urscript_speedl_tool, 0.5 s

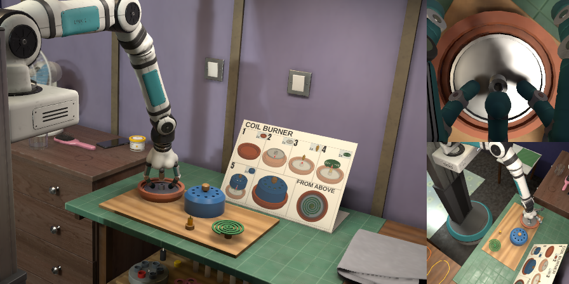R -137 637 1586, -1 95 30, 65 24 -72, 80, tips 0 -90 147, 86 -28 147, 19 26 149, 13 -17 93, -29 -10 149. Camera 693, 2 29 96, 100 -7 0

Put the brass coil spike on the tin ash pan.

speedl(in_tool([0.008, -0.010, -0.042, 0.00, 0.00, 0.00]), a=5)
rq_move(130)
set_thumb([0.000, 0.000, 0.000])
set_index([0.000, 0.000, 0.000])
set_middle([-0.006, -0.006, -0.005])
set_ring([0.000, 0.000, 0.000])
set_little([0.008, 0.002, -0.004])
